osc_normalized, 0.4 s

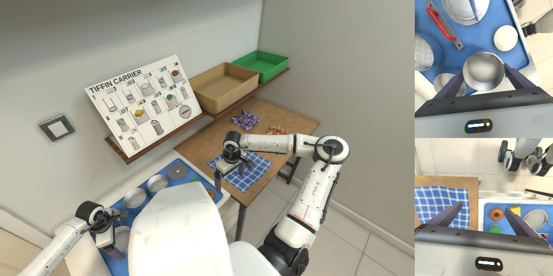R 379 -363 157, 0 0 -100, 0 100 0, 128. L 502 136 77, 0 0 -100, -96 28 0, 112. Base. Camera 38 -4 900, 59 -43 -69, -62 -78 -5

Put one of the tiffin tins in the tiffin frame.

[0.000, 0.000, 0.000, 0.000, 0.000, 0.000, -1.00, -0.014, -0.048, 0.494, 0.000, 0.000, 0.000, -0.66, 0.000, 0.000, 0.000]
